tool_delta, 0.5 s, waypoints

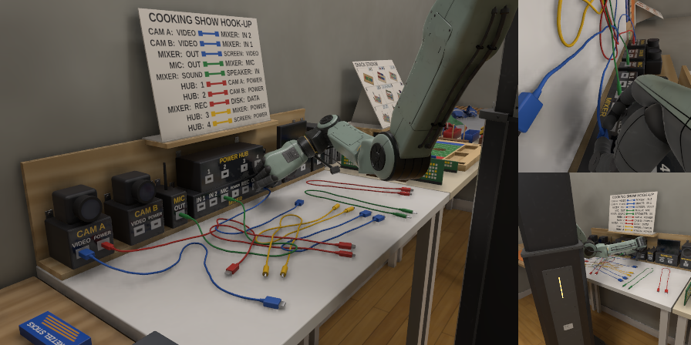R 3 380 1184, -58 67 46, -63 -2 -78, 6, tips 24 38 128, 24 71 131, 8 54 76, -13 52 67. Base. Camera 426, 0 27 96, 100 1 0

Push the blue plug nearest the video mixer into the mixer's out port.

R493499507500500500494t502524487i505477485m500500500r500499501 B500500500
